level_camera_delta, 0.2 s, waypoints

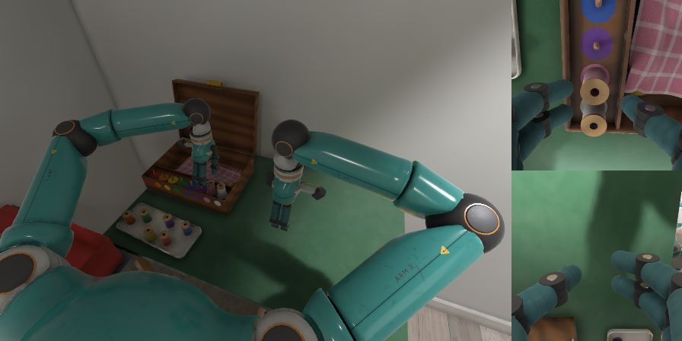R 58 517 391, 0 100 0, -38 0 -93, 24, tips 0 -21 146, 12 20 146, -12 20 147. L -165 571 595, 0 100 0, 38 0 92, 40, tips 0 29 146, 12 -28 147, -12 -28 146. Base. Camera 1479, -2 68 74, 100 3 0

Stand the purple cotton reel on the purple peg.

R500500500500500500499t500500500i500500500m500500500 L493499492500500500501t500500500i500500500m500500500 B500500500
